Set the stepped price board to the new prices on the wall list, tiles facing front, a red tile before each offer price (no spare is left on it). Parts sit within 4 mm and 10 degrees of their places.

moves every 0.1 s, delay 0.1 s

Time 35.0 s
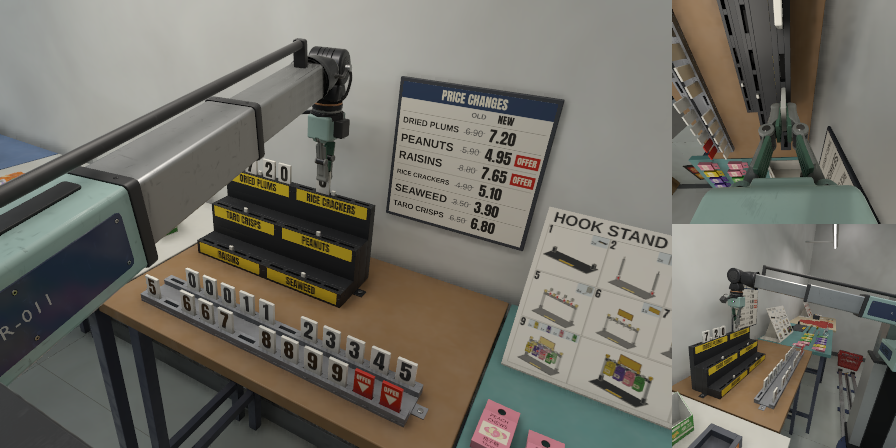C529 R497602483500600500549500587005e488548459

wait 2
R500504500
R500508500500500500514
R500509500
hold
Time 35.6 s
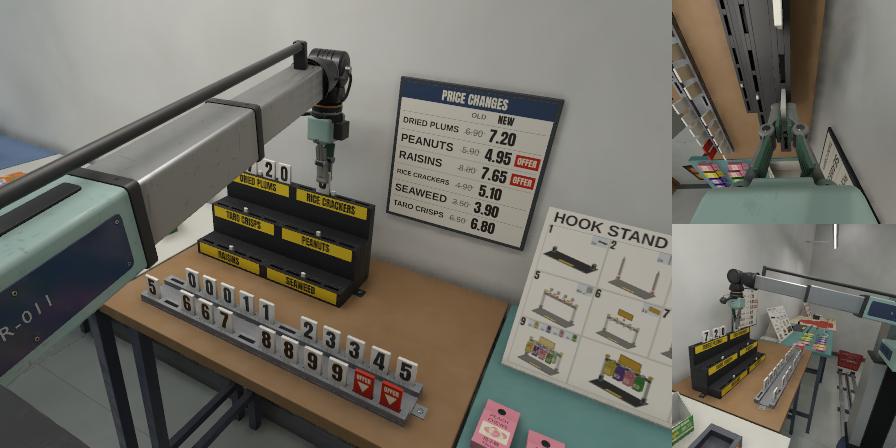C529 R497604483500600500549500587005e488550460

hold
hold
hold
R500499500
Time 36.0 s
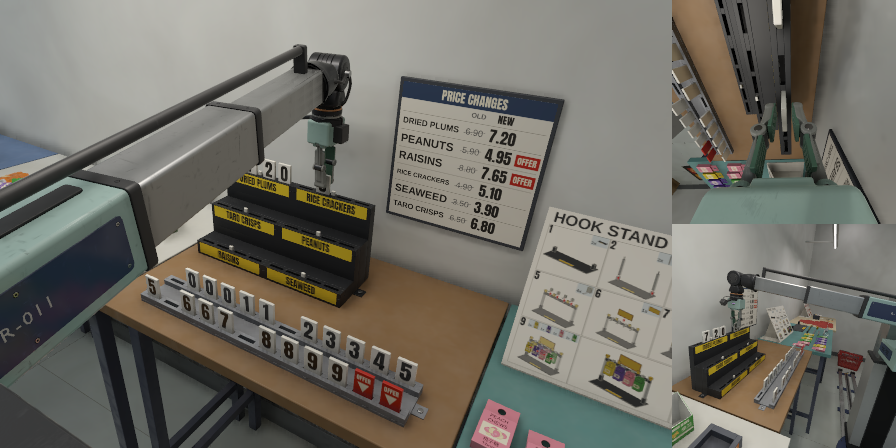C529 R497605483500600500549500587020e488550459

R500492500
R500483500
R499475498
R498471494
